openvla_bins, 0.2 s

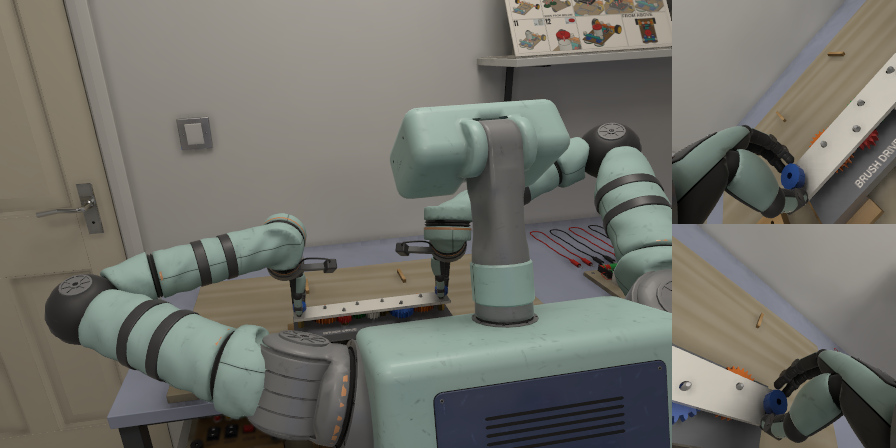R 211 128 909, 6 93 36, 27 -36 89, 30, tips 12 18 104, 20 60 105, 5 60 105. L -73 158 879, 7 93 35, 9 34 -93, 29, tips 13 -19 104, 21 -61 105, 5 -61 105. Base. Camera 1382, -6 -93 -36

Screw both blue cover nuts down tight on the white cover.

128 128 128 123 54 101 83 128 130 128 128 126 128 128 126 128 129 127 128 125 53 101 83 127 126 128 127 131 128 128 130 128 128 128 128
